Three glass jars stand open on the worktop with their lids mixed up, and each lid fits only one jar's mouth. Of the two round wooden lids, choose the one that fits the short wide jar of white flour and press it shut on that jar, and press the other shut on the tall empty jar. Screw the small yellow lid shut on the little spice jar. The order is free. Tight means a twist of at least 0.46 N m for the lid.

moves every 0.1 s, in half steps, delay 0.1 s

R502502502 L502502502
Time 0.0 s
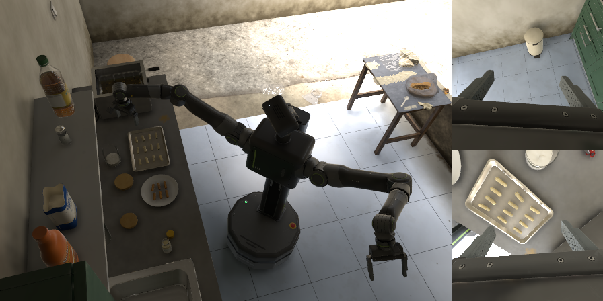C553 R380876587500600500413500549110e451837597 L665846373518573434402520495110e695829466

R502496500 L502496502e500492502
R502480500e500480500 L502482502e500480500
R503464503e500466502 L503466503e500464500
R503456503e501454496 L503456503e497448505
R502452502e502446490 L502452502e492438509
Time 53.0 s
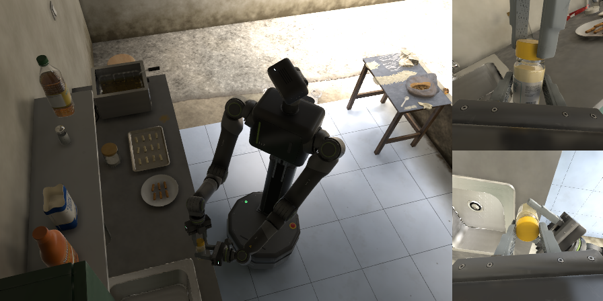C553 R484903428508590458589512543038e502886512 L479915423403517518523540589062e581880462

hold
R502500502
hold
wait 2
L523498499
L542494495
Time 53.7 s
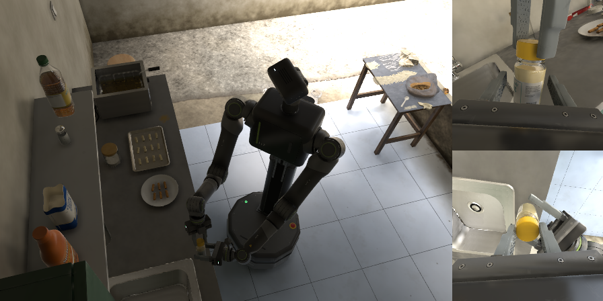C553 R484903428508590458590512543038e502886513 L480915423403516517522540589068e583882464

L559490492
R500498502 L567488492
R487490503502498502500 L571490495503500497500
R471482504503496505500 L571488501509498488500
R448472505505496507500 L578488517522494472500
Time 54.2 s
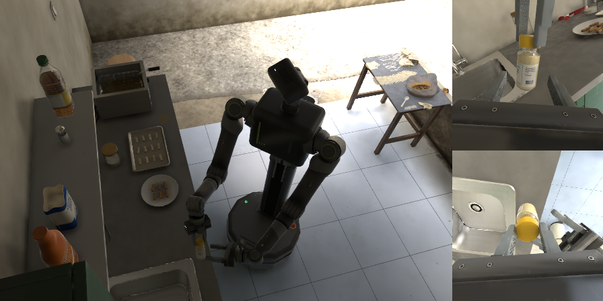C553 R481902428508591459589512544038e499885512 L497912421403519517523538590068e597892470

R427466507506498509500 L584490530532490456500
R412470510512500513500 L580492537533486452500
R405480513520504512500 L572492536530484457500
R405504515532508505500 L553494528521486470500
R411526514539510500500 L535496520512492484500
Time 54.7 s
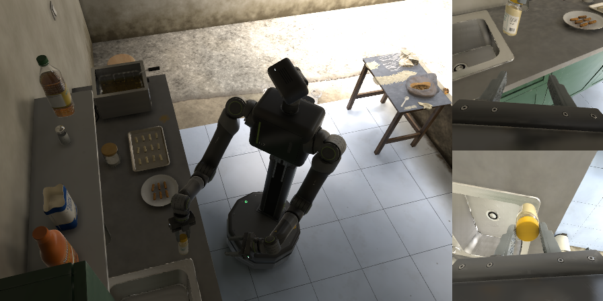C553 R459895430500596472588514546038e482871506 L518909429415550514519505598068e606898480

R428542513537512498500 L518498512506498493500
R448548512529510498500
R469542510518506502500
R486530507510502502500
R497518505
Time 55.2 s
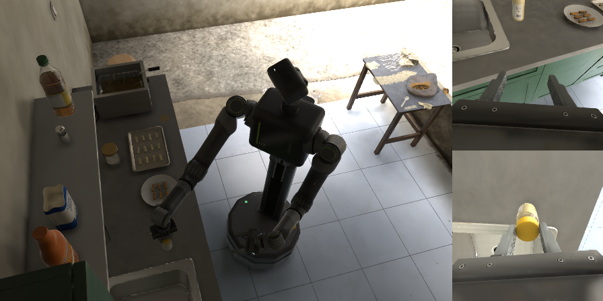C553 R443907433500600500592500540038e477857497 L521908430417554514517500599068e606899481

hold
hold
hold
R502514500
R502526500
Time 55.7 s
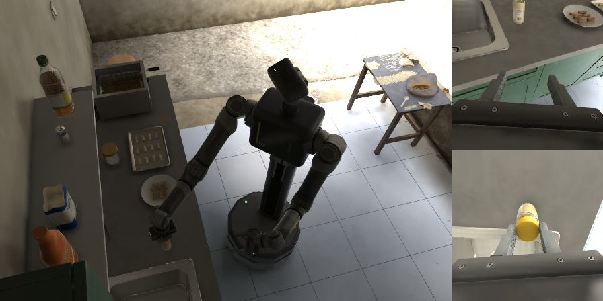C553 R442909433500600500592500540038e477857497 L521908431417554515517500599068e606899481

R503528503
R503522503
R502518502
R502512502
hold
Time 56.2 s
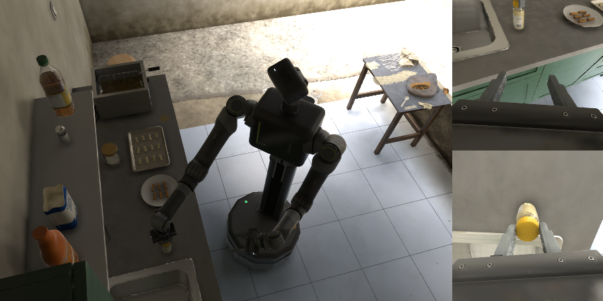C553 R442915433500600500592500540038e478857497 L521908431417554515517500599068e606899481

hold
R503504503500500500522
hold
hold
hold
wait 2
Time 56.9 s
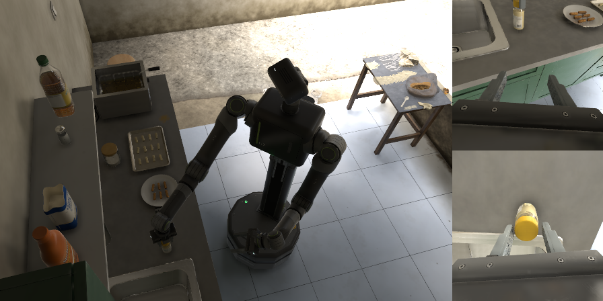C553 R442916433500600500592500540060e478857497 L521908431417554515517500599068e606899481

hold
hold
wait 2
R502484502
R502468502
R505452507493500505500
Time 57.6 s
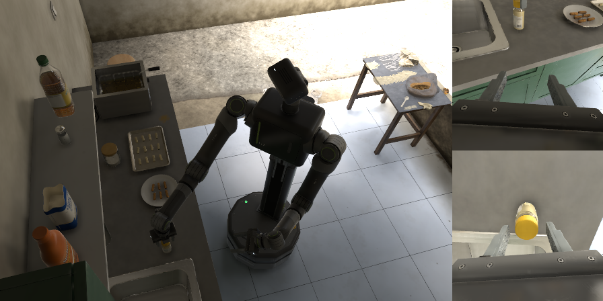C553 R442912433500600500592500540060e478857497 L521908431417554515517500599068e606899481

R510444512486500509500
R512450521479500514500
R515458526472500518500
R518464530469500520500
R523472536470500518500
